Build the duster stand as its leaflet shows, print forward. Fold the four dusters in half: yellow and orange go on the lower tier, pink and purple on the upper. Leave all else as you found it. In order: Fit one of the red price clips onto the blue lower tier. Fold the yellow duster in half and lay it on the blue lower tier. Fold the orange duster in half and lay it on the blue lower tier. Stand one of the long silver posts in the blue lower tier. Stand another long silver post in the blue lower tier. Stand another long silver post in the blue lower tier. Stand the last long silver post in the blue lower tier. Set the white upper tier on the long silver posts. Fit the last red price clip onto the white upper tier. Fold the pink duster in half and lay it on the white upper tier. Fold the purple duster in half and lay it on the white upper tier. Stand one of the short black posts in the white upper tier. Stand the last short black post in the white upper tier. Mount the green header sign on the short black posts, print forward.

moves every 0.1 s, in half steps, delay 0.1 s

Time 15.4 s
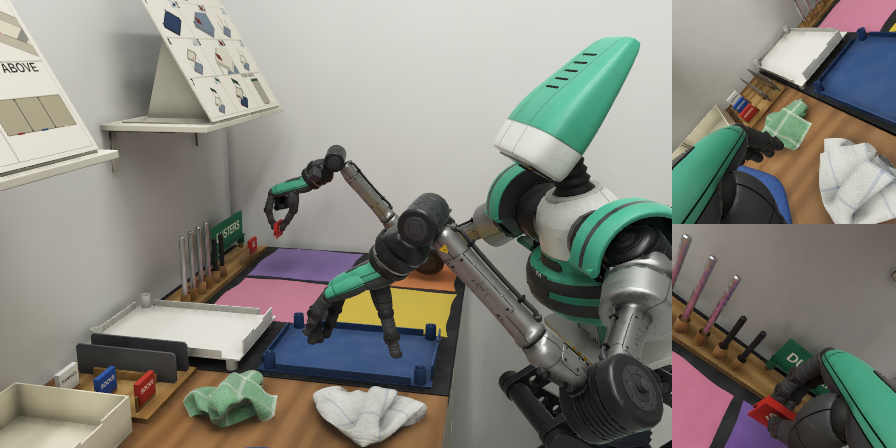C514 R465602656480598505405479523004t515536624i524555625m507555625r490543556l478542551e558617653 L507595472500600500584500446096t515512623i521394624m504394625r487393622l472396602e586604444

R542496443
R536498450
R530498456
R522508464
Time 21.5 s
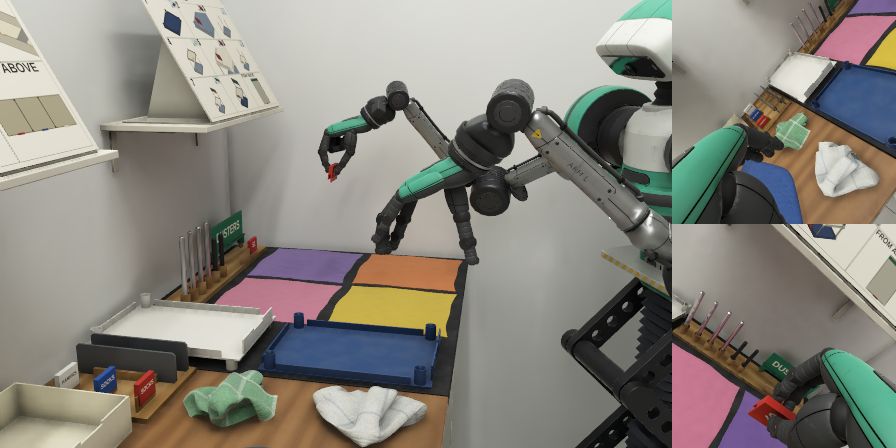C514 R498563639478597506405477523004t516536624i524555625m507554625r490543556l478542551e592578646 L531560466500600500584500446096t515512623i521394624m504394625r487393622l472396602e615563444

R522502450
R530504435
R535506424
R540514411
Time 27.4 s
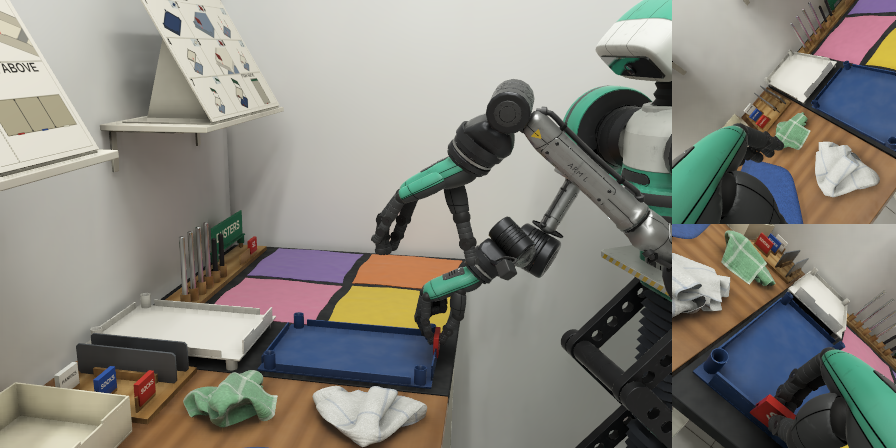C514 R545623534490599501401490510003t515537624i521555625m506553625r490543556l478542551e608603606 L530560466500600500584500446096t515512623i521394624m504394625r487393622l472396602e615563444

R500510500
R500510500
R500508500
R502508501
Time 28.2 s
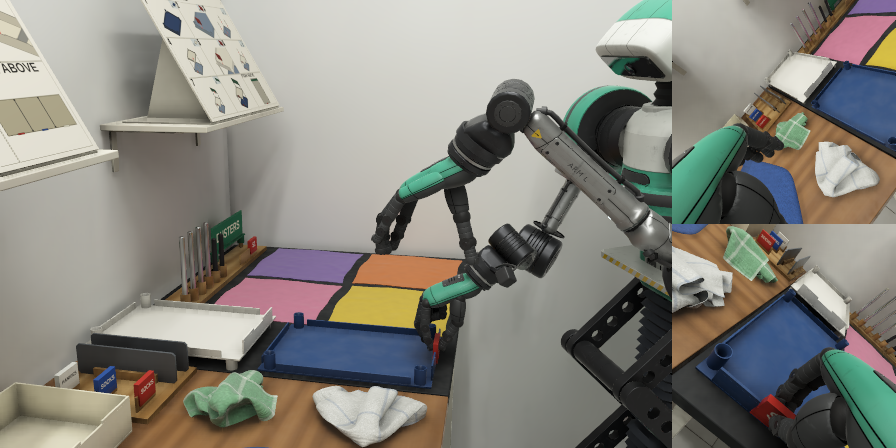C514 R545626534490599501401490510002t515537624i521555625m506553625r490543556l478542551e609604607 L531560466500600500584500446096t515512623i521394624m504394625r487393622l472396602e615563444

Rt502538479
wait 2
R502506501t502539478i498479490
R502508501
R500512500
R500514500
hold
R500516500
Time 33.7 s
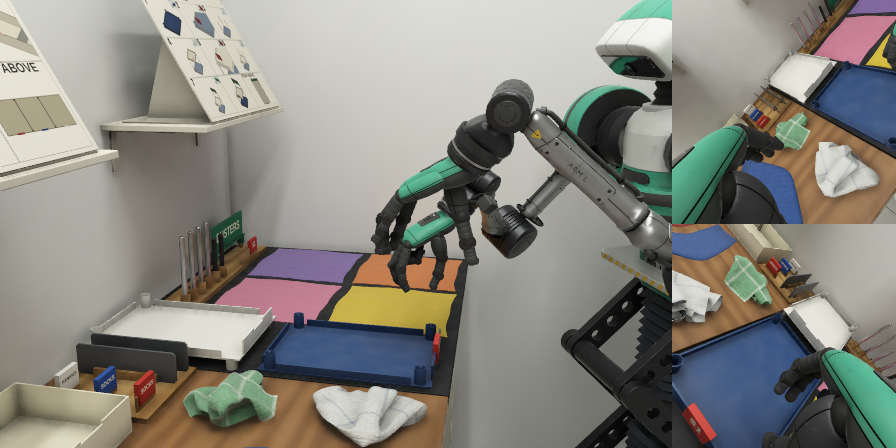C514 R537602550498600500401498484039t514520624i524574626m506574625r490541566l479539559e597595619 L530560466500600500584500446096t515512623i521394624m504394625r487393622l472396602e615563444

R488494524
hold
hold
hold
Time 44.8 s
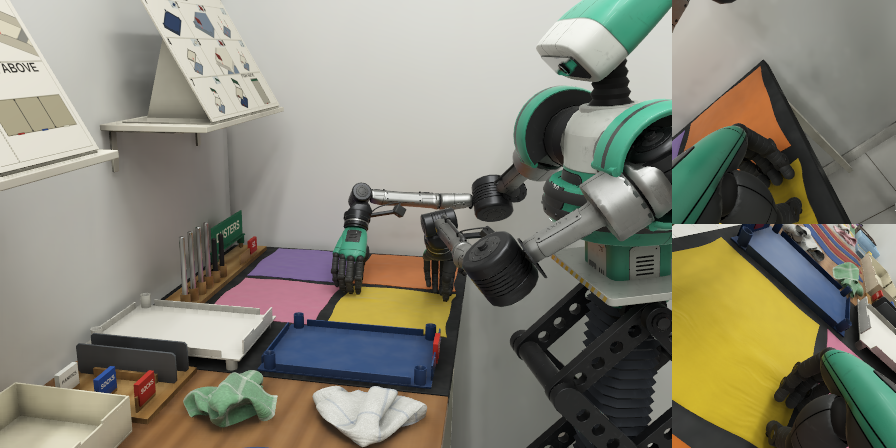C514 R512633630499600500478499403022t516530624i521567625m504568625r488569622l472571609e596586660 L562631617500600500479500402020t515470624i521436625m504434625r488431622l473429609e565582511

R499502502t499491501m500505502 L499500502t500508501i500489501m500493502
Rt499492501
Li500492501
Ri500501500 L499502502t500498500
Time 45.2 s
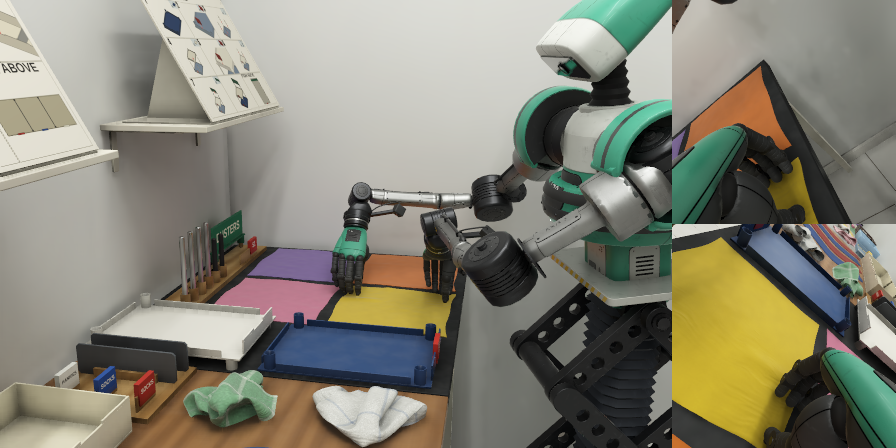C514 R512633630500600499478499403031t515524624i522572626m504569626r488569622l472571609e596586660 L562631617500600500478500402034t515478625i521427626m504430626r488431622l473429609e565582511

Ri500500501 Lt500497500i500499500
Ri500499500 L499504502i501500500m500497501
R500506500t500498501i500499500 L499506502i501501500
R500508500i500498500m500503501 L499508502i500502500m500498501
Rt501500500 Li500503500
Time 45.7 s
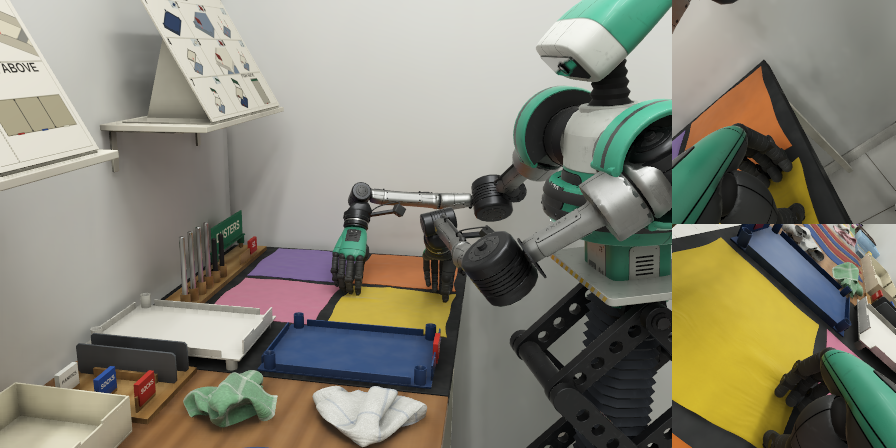C514 R512632630500600499478499403034t514522625i522571626m504570626r488569622l472571609e596586660 L562631617500600500479500402033t515476625i521426626m504430626r488431622l473429609e565582511

Rt501501500 L500508500i500504500
Ri499497499 Lt500498500m499498501
Rt501502500m500502501 Li500505499
Rt501503499m500502500 Lt500497499i500505499
Li500506499m500498500
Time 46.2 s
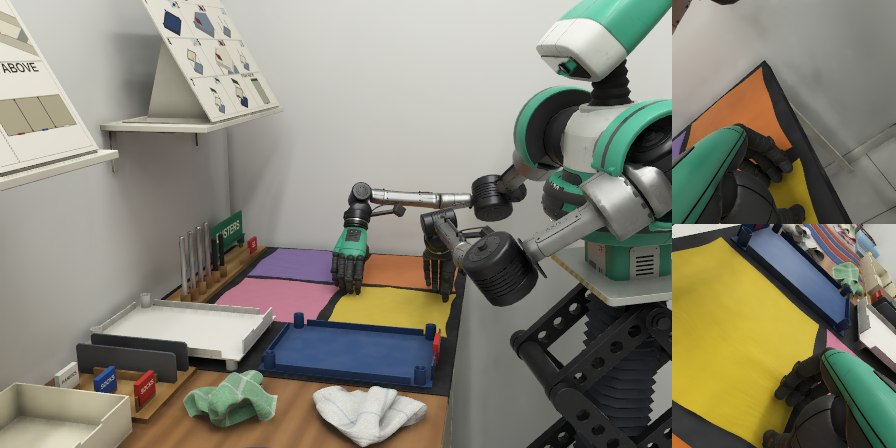C514 R512632630499600500478500403032t515522625i521568625m504570626r488569622l472571609e596586660 L562631617500600501479501402032t515477625i521429626m504431626r488431622l473429609e565582511

Rt501503499m500501500
Rt501504500
Li500503499
Rt501505500i501500500
Rm500500501 Lm500499501
Rt501506499m500499500
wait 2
Rt502506499m500498500 Lt500500501
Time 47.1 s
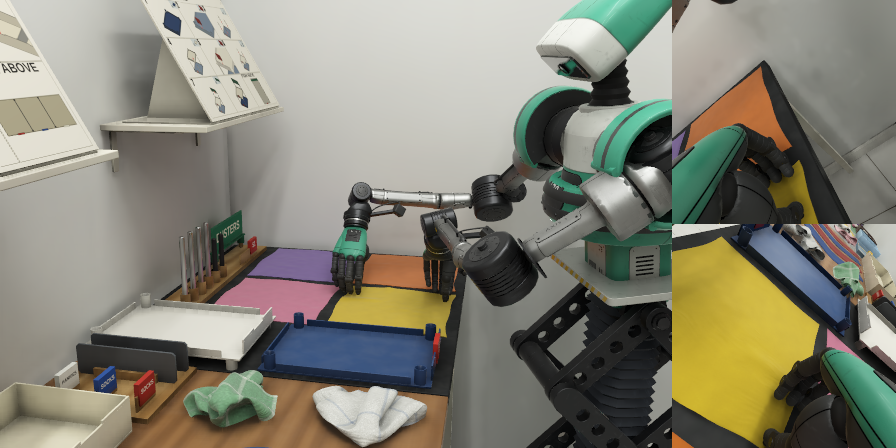C514 R512633630499600500478500402030t515524624i522568625m504570625r488569622l472571609e596586660 L562631617500600501478501402027t515474624i521434625m504431625r488431622l473429609e565582511

Rt502507499 Li499500501
Li499499501
Li500498500m500500501
Ri499500500m499498500 Li500498500
Lt500501500i500498500
Rm500497500
hold
Lt500501500
hold
Lt500502500i501499500
R500508500t500504500
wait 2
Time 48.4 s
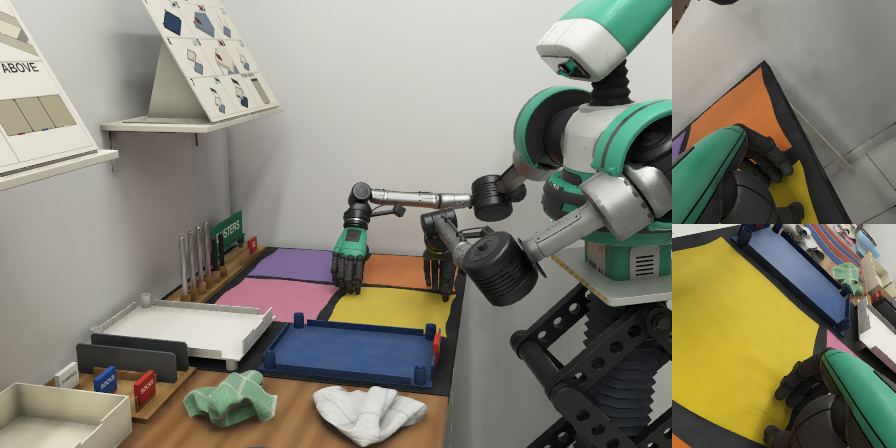C514 R512633630499600500478500402027t516526625i521568625m504569626r488569622l472571609e596586660 L562631617500600501478501402028t515475624i521431625m504431626r488431622l473429609e565582511

Rt500503499
hold
Rm500498499 Li500500501
Lt500502500
Li499500501m501500500
Rt500502500
Rm500501500 Li499499500
Ri501500500
Rt499502500m500502501 Lm499500500
Rt499501500
Li500499500
Lt501500501
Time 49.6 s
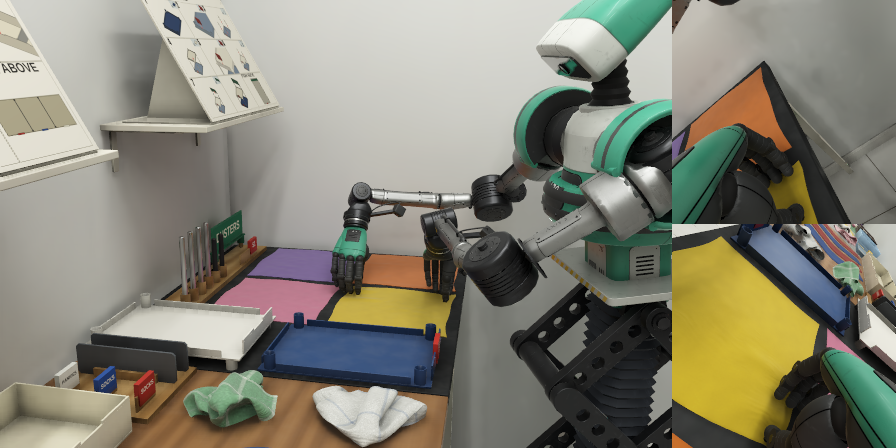C514 R512633630500600500478500403027t515526624i521568625m504568625r488569622l472571609e596586660 L562631617500600501478501402029t515476625i521432625m504431625r488431622l473429609e565582511

hold
Rt499500500i500501500
Lt501500500
Rm500502500
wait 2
Rt499499500
hold
Li501499500
Ri499501501
Rt499499500m500501501
hold
Rt499499500i500501500 Lt501500500
hold
Ri500502500
hold
Rt499498501
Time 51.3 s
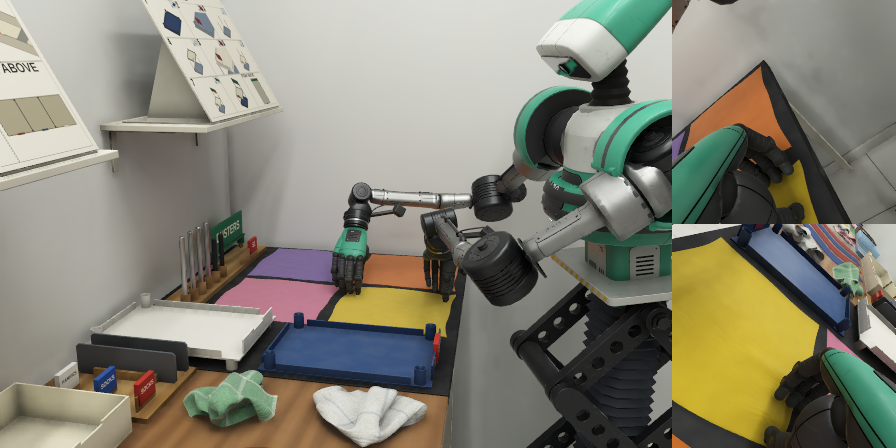C514 R512633630500600500478499403028t515525624i521568625m504568625r488569622l472571609e596586660 L562631617500600500478500402029t515475624i521431625m504431625r488431622l473429609e565582511

Li499500500
hold
Lm501500500
Rm501502501
Lt501499500i500501500
hold
hold
Lm499500500
hold
hold
Rt498497500i501500500m499502501 Lt501499499
hold
Rm499502500
hold
hold
Lt501500501
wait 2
Ri499500500
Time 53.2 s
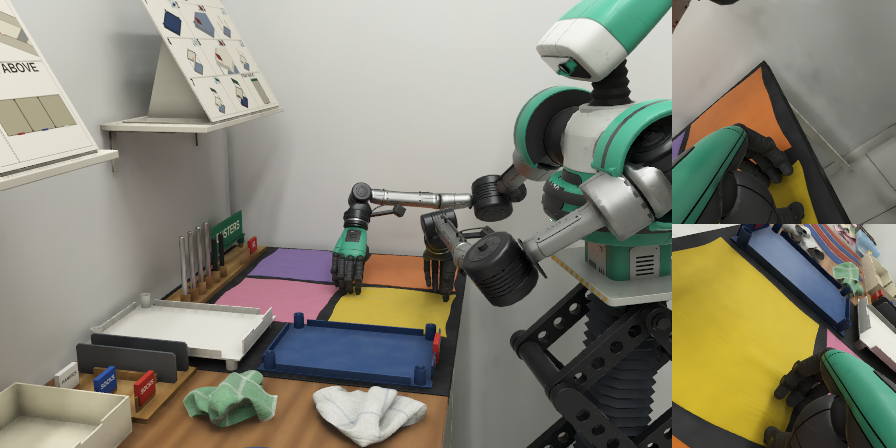C514 R512633630500600500478500403029t515525624i521569625m504569625r488569622l472571609e596586660 L562631617500600501478501402028t515474624i521431625m504432625r488431622l473429609e565582511

Rm501501501 Lt500501500m500500501
Li500502500
hold
Rm500500501
hold
Ri500499500 Li501501500
hold
Lt500501501
Lm500499500
Rm500501500
hold
Li499500500m500499500
hold
Ri501500500
Lt500502500
Lt500503500
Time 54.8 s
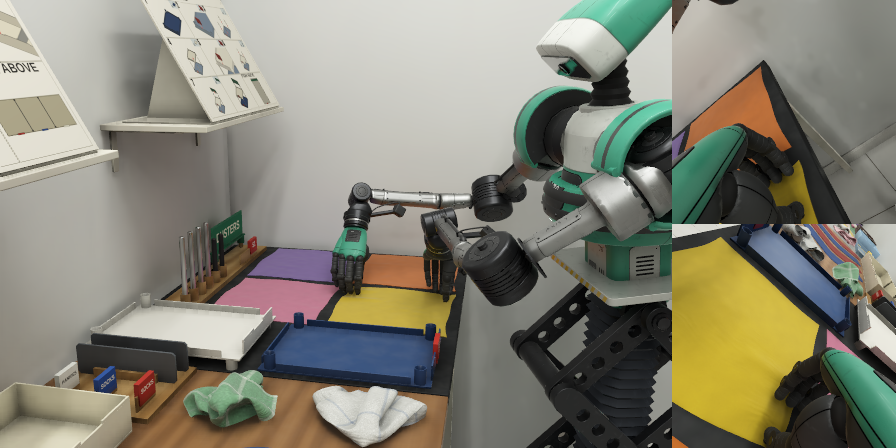C514 R512633630499600500478500403029t515525624i521568625m504569625r488569622l472571609e596586660 L562631617500600500478500402028t515474625i521432626m504431625r488431622l473429609e565582511

Rt498498501i500501500
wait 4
Lm500499501
hold
Lt500503500
hold
Li500499499
hold
hold
hold
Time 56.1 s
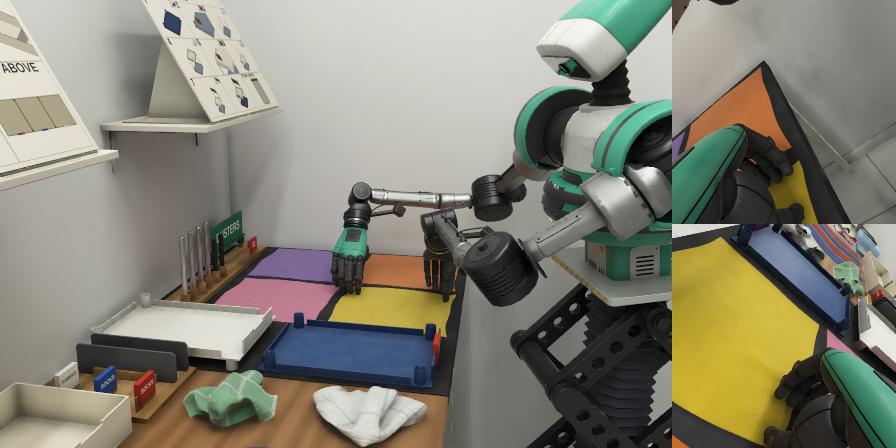C514 R512633630500600500478500403029t515525625i521569625m504569625r488569622l472571609e596586660 L562631617500600501478501402029t515476624i521431625m504432625r488431622l473429609e565582511

Rt499497500 Li500500501
hold
hold
hold
Lt500501501
Ri500499500m500499500
hold
hold
hold
Ri499500500
Rt498498500
Li500501500
hold
Lt500502500m500499500
hold
hold
Ri501500500m500500501
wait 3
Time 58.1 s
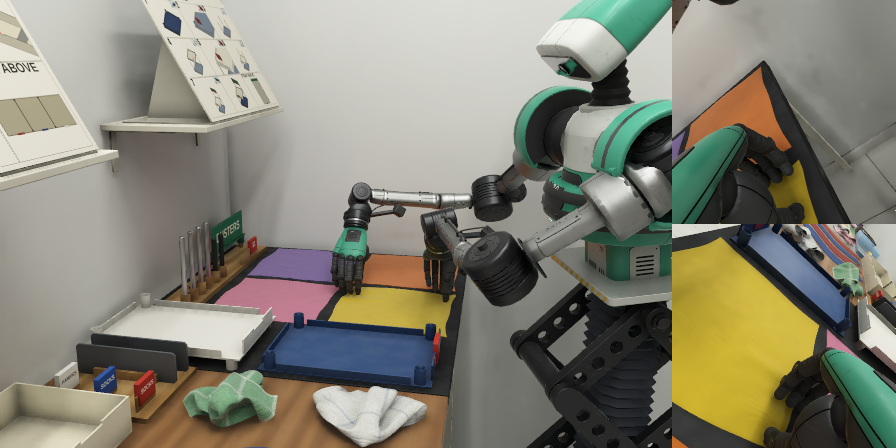C514 R512633630499600499478499403029t515525624i521568625m504568626r488569622l472571609e596586660 L562631617500600501478501402029t515475624i521431625m504431625r488431622l473429609e565582511

hold
Rm500501500
Rt499499501
Lt500501500
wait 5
Rm501500500
hold
hold
hold
hold
Lt499500500
Rt498498500m499500500
Li500501499
Lm499499501
hold
hold
Rt499497500i499500500 Li500499501
hold
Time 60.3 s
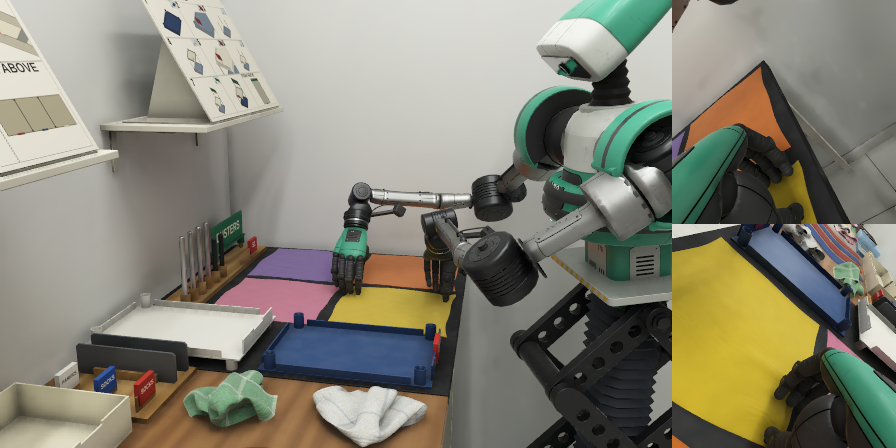C514 R512633630500600500478500403029t515525624i521568625m504569625r488569622l472571609e596586660 L562631617500600501478501402028t514475624i521432625m503431625r488431622l473429609e565582511

hold
Rt499498500 Lm500500501
Lt500500501
Ri500501500
Lt501500500
Rm500500501 Lm501499500
Li500499500
Rt500498501
Li500498500
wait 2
Rt500499501
hold
Lm499500501
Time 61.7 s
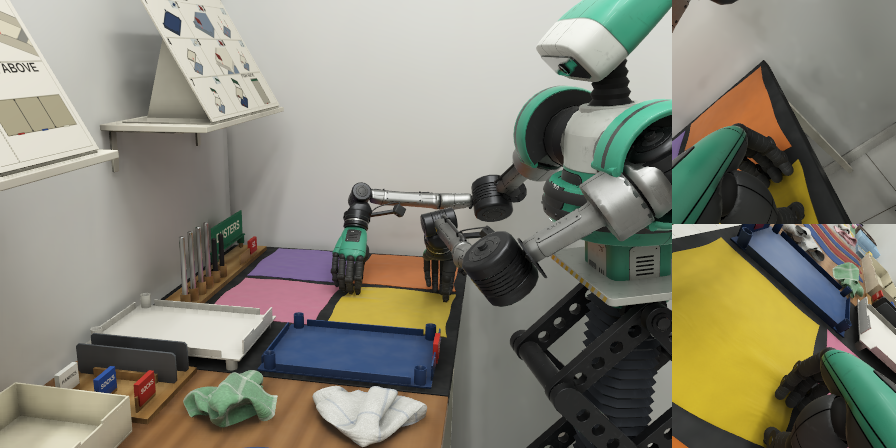C514 R512632630500600500478500402029t515525625i521569625m504568626r488569622l472571609e596586660 L562631617500600501478500402029t515475624i521431625m505431625r488431622l473429609e565582511

hold
Lm499501501
Rt500498500
Rm500501500 Li500499501
Lt500501500
hold
Rt500498500
Li500499500
Lm500499500
Lt500500501
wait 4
Lt500501500
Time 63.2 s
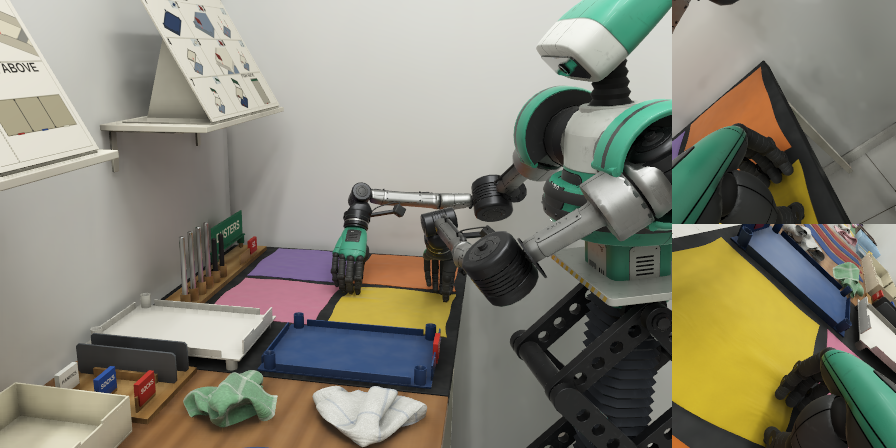C514 R512633630500600500478500402029t515525624i521569625m504569625r488569622l472571609e596586660 L562631617500600500478500402029t515475625i521431626m504431625r488431622l473429609e565582511

Lm501500500
hold
Li500501500
Lt500501499
hold
hold
Lm499500500
hold
Lt500499501
hold
Li499501499m500499500
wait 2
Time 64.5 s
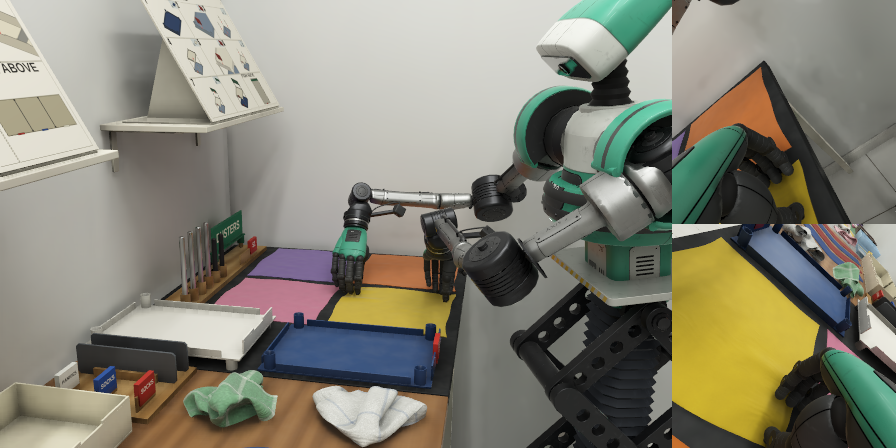C514 R512633630500600500478500402029t515525624i521569625m504569625r488569622l472571609e596586660 L562631617500600501478500402028t515475625i521432625m504431625r488431622l473429609e565582511

hold
Li501499501
Lt500501500
hold
hold
Ri500499500 Lm500501500
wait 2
Rt500499501 Li500498500
hold
Ri501500500 Lt499501499
Lm500500501
Rm500500499
Lt499501500
Rt500498500 Li500497501
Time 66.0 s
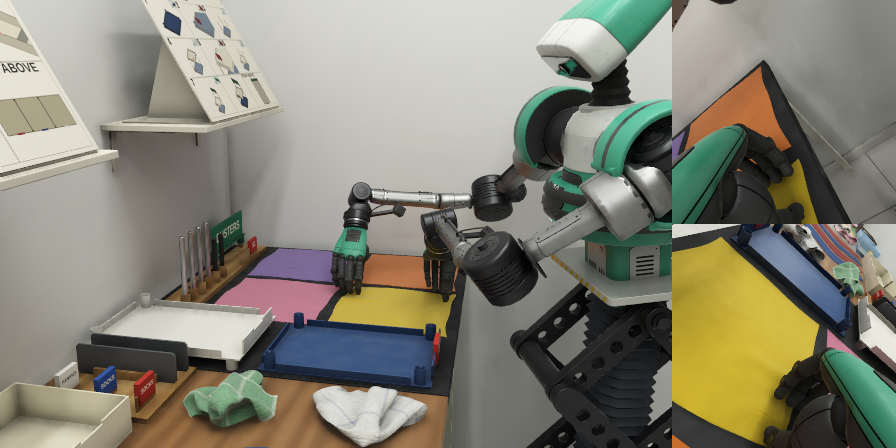C514 R512633630500600500478500403028t515526625i522569625m504569625r488569622l472571609e596586660 L562631617500600501478501402028t515475624i521432625m504432625r488431622l473429609e565582511

Rm500500501 Lt500500501
hold
Ri499500500 Li501497501
hold
Lm501500500
hold
hold
Rt499498500
hold
Ri501500500 Li500497500
Lm499500500
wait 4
Rm500501500 Li499498500
Ri499500500 Li499498501
Rt499498501
Lm500501501
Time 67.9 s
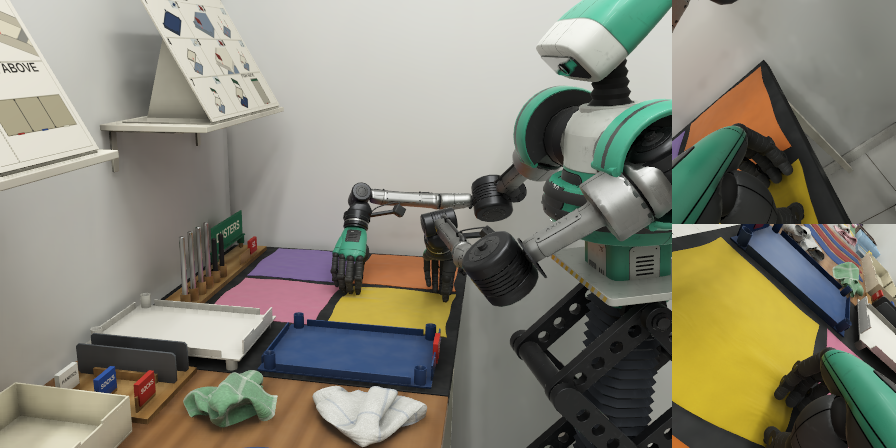C514 R512633630500600500478500403028t515525624i521568625m504568625r488569622l472571609e596586660 L562631617500600500478500402029t515475624i521431626m504431625r488431622l473429609e565582511

hold
Lt501500500i500498500
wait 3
Li501499500
Lm501500500
Li501500501
hold
hold
Rt499497500
Lm499499500
Li499501500
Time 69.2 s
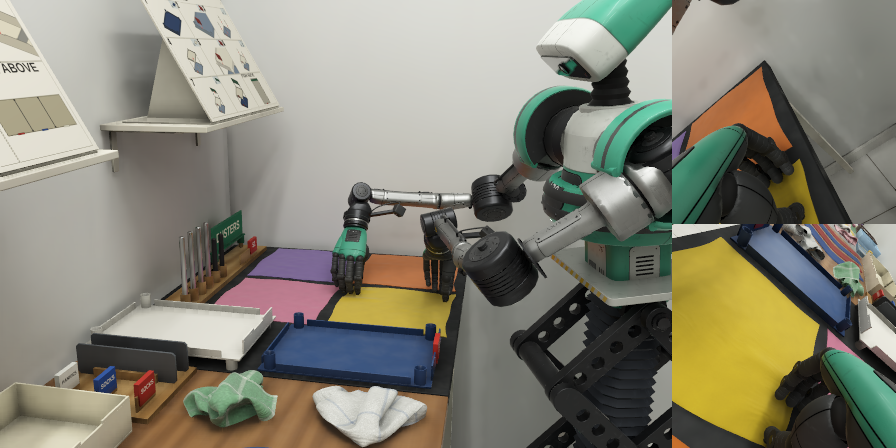C514 R512633630500600500478500403028t515525624i521568625m504569625r488569622l472571609e596586660 L562631617500600501479501402029t515475624i521431626m504432625r488431622l473429609e565582511

Li499501499
Ri501500500m500500501
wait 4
Li500502500
hold
hold
Rm499501500 Li500503499m501499500
hold
Rm499502501
Rt499498501i499500500
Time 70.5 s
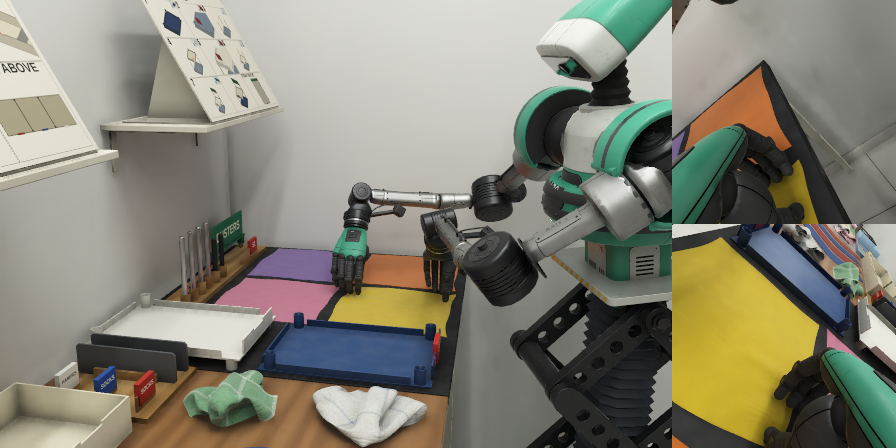C514 R512633630500600500478500403028t515525624i522568625m503568625r488569622l472571609e596586660 L562631617500600500479500402028t515475624i521432625m504431625r488431622l473429609e565582511

Rm500502501
hold
Li500500501
Lm500500501
Rm501502500 Li500499501
hold
Lm499500500
hold
Li501498500
Rt499497500m500500501 Li501497500
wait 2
Li500497501
hold
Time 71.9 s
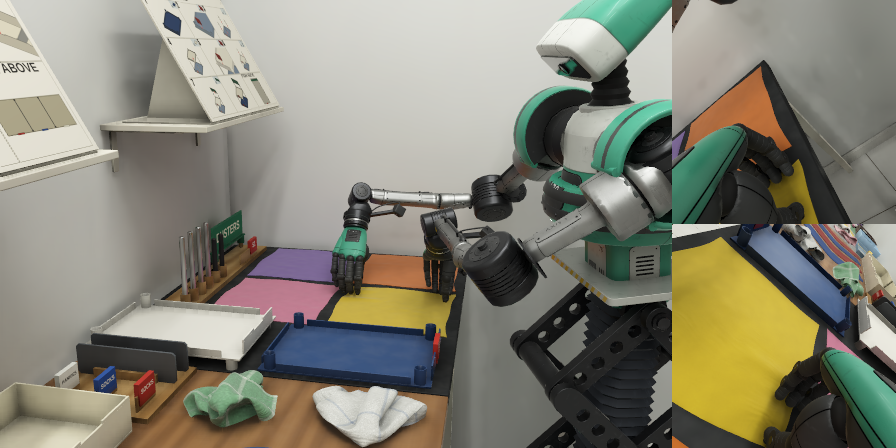C514 R512633630499600500478500403029t515525624i521568625m504569625r488569622l472571609e596586660 L562631617500600500478500402028t515475624i521432625m504431625r488431622l473429609e565582511

Rm499501500
Lm500501501
hold
Rt499498500
hold
Li500496500m501500500
Ri501500500
hold
Rm500500501
hold
Li499499500
Rt499499501i500501500
Li499500500
Li500501501
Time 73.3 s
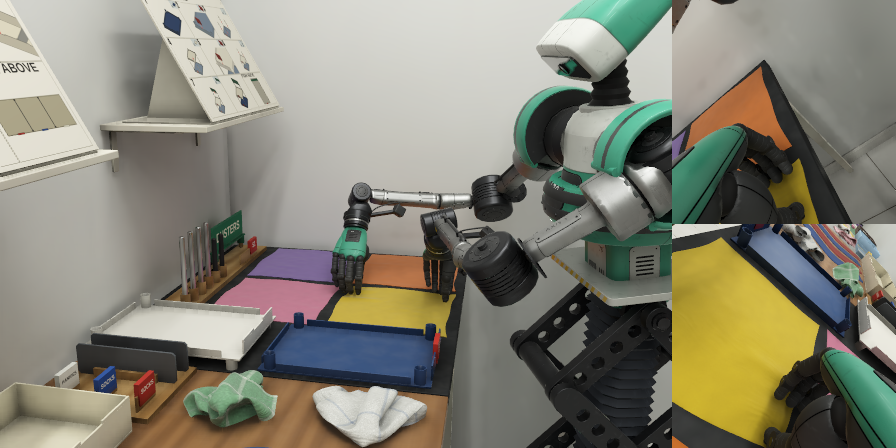C514 R512633630499600499478499402029t515525624i521568625m504569625r488569622l472571609e596586660 L562631617500600501479501402029t515475624i521430625m504431625r488431622l473429609e565582511

hold
Rm501500500
Lt499500500i500501500m499500500
hold
hold
Li501501500
Li501502500
Rm499500500
hold
Li501502499
Lm501499500
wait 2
Li500502500
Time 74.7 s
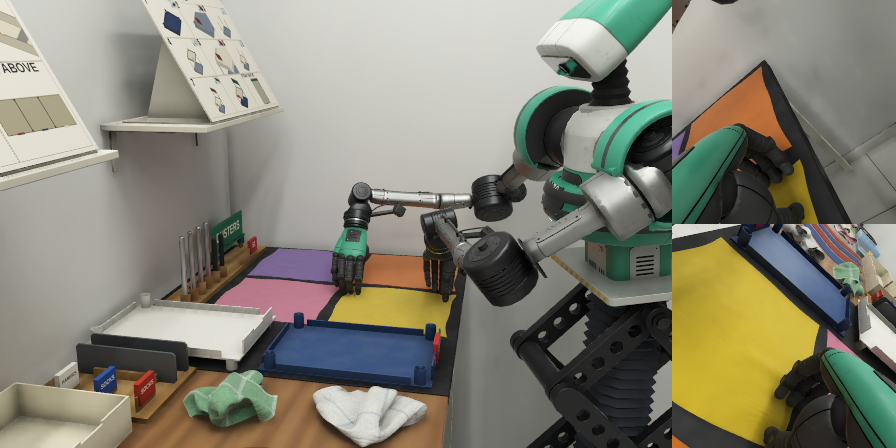C514 R512633630500600500478500403029t515525625i521569625m504569625r488569622l472571609e596586660 L562631617500600500479500402028t515475624i522432625m504431625r488431622l473429609e565582511

Rt499498500
hold
hold
Li499501500
hold
Rt500499500m501500500 Lm499500501
hold
hold
Rm500499500 Lt501499500
hold
Lm500499500
hold
Rt499499500
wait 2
R499506502 L498506499
Rm499499500 Lt502499500
R499504502t499499501i499499500 L498504499
Li501500500m500499501
hold
R499504502 L498502499
Lt501499500
Rm501500500
hold
Li499500499m500499500
hold
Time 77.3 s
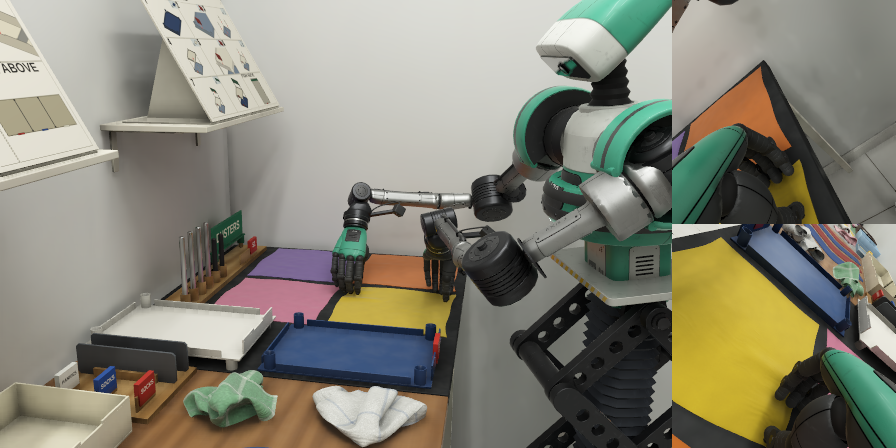C514 R512633630500600500478500403027t515526625i520568625m504568625r488569622l472571609e596586660 L562631617500600500478500402028t516474624i521432625m504431625r488431622l473429609e565582511

Li499500500
R499502502
Rt499497500 Li500500501
hold
R500502500
hold
Rm500501500 L498500499
Lt499501500i501499500
R499500502
Lm499501500
Rt499497500
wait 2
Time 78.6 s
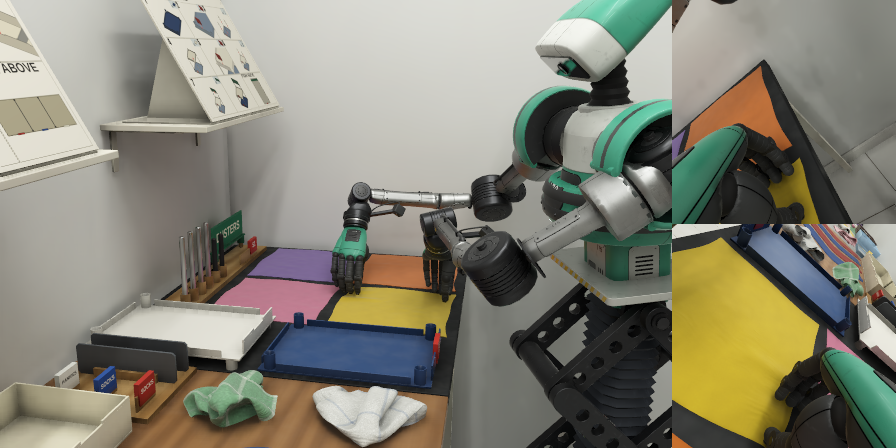C514 R512632630500600500478500403030t515524624i520568625m504569625r488569622l472571609e596586660 L562631617500600500478500402029t515475624i522432625m503431625r488431622l473429609e565582511

Rt499499500 Li499499500
Lm501500500
Rt500500501
hold
Rt500501500
hold
Rt500501500i501501500
hold
Rt500502500
hold
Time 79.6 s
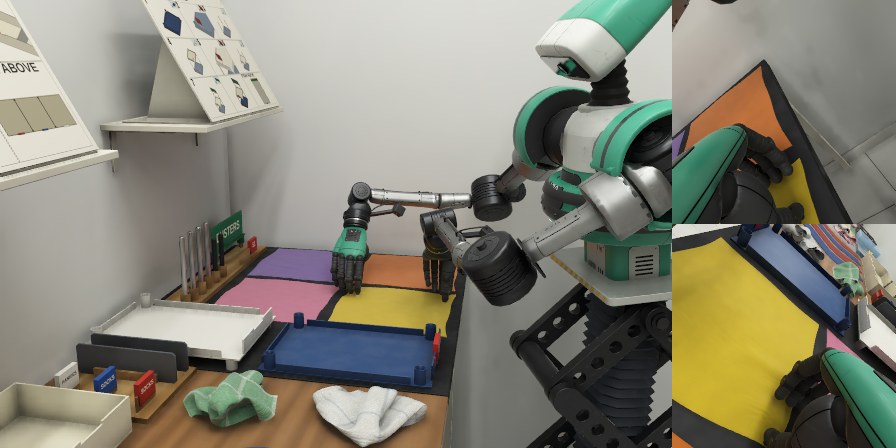C514 R512633631500600500478500403029t515525624i521569625m504569625r488569622l472571609e596585660 L562631617500600500479500402029t515475624i521431625m504431625r488431622l473429609e565582511

hold
Rt501502499 Li501500500
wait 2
Rt501498500i500503500m500503500r500503500l501504500 Lt500503500i500498500m500497500r500497500l500497500
Rt501497500m500504500 Li500496500m500496500r500496500l500496500
Rt500497500 Lt500503500l500497500
Rt500497500m500501500l500501500 Li499497500m499497500
Li499498500
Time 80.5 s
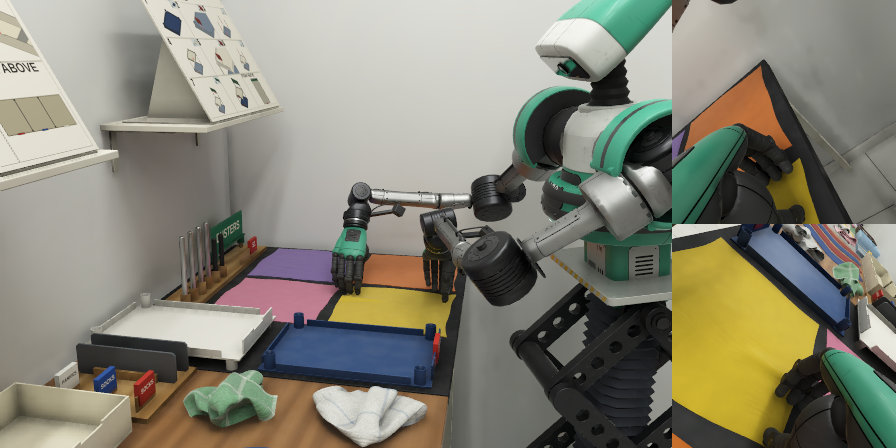C514 R512633630500600500478500403034t515523624i521572625m504572625r488572622l473574609e596586660 L562631617500600500479500402034t515477624i522428625m504428625r488428622l473426609e565582511

Rt500497500
Rt500498501 Lt500502500
Rt500498501
Lm501499500
Rt500502500i500498500m500498500r500497500l500498500 Lt500498500i500502500m501502500r500503500l500503500
Rt500505500i500496500m500496500r500494500l500496500 Lt500495500i500504500m500504500r500505500l500505500
Rt500505500i500496500m500496500l500495500 Li500505500
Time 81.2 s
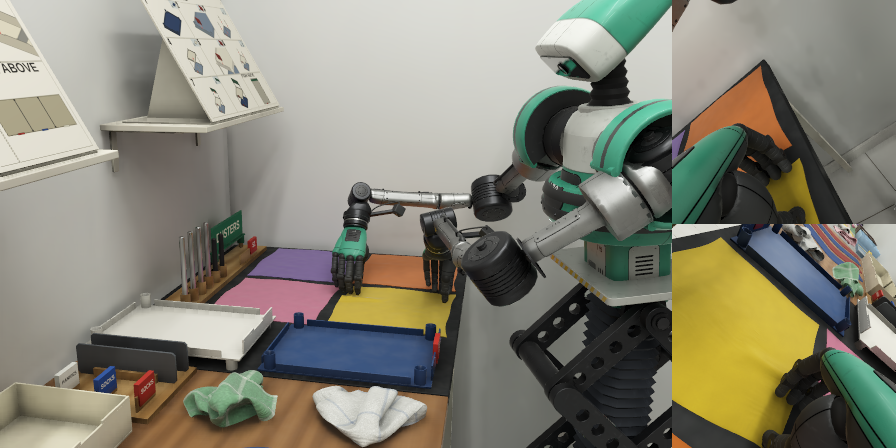C514 R512632630500600500478500403034t515522625i521571625m504571625r488571622l473573609e596586660 L562631617500600500478500402036t515478624i521428625m504428625r488429622l473427609e565582511

Rt500506500i500496500m500496500r500494500l500495500 Lt500495500i500505500m500505500r500505500l500505500
Rt500506499i500496500m500496500r500494500l500495500 Lt500496500i500505500m500505500r500505500l500505500
Rt500507499i500496500m500496500r500494500l500495500 Lt500496500i500505500m500505500r500505500l500505500
Ri500496500m500496500r500494500l500495500 Lt500496500i500505500m500505500r500505500l500505500
